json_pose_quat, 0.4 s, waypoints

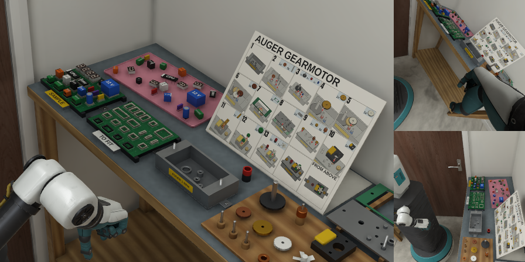R 301 -178 112, 0 0 -100, 77 64 0, 27, tips 15 15 125, 15 71 126, 6 43 74, -10 40 66, -21 39 59. Base. Camera 14 -1054 1039, 40 71 -58, 89 -45 6
{"arm": {"position": [0.301, -0.178, 0.112], "rotation": [0.002, -0.424, -0.905, 0.000], "gripper": 0.027, "thumb": [0.015, 0.015, 0.125], "index": [0.015, 0.071, 0.126], "middle": [0.006, 0.043, 0.074], "ring": [-0.010, 0.040, 0.066], "little": [-0.021, 0.039, 0.059]}, "base": [0.000, 0.000, 0.000]}

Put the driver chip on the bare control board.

{"arm": {"position": [0.301, -0.178, 0.113], "rotation": [0.001, -0.423, -0.906, 0.001], "gripper": 0.010, "thumb": [0.016, 0.031, 0.122], "index": [0.017, 0.055, 0.122], "middle": [0.006, 0.043, 0.073], "little": [-0.021, 0.039, 0.058]}}
